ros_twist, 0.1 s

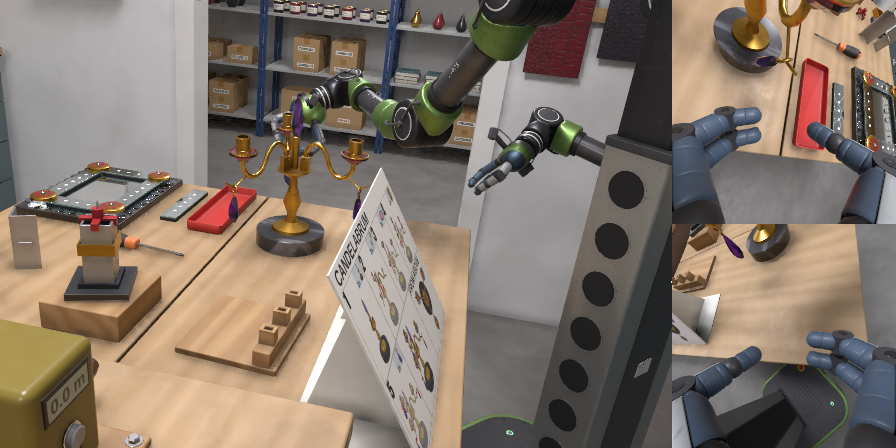R 266 49 137, 24 69 -68, 76 -57 -31, 44, tips 0 -31 129, 12 30 131, -12 30 131. L 632 317 151, -33 61 -72, 62 72 32, 44, tips 0 32 130, 12 -30 130, -12 -30 130. Base. Camera -645 1080 602, 74 -54 -39, -55 -83 9

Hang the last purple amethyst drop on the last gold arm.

right_twist: {linear: {x: 0.000, y: 0.000, z: 0.000}, angular: {x: 0.00, y: 0.00, z: 0.00}}
right_gripper: {position: 0.044}
right_thumb: {thumb_x: 0.000, thumb_y: 0.000, thumb_z: 0.000}
right_index: {index_x: 0.000, index_y: 0.000, index_z: 0.000}
right_middle: {middle_x: 0.000, middle_y: 0.000, middle_z: 0.000}
left_twist: {linear: {x: 0.087, y: -0.117, z: 0.047}, angular: {x: 0.00, y: 0.00, z: 0.00}}
left_gripper: {position: 0.044}
left_thumb: {thumb_x: 0.000, thumb_y: 0.000, thumb_z: 0.000}
left_index: {index_x: 0.000, index_y: 0.000, index_z: 0.000}
left_middle: {middle_x: 0.000, middle_y: 0.000, middle_z: 0.000}
cmd_vel: {linear: {x: 0.000, y: 0.000}, angular: {z: 0.00}}
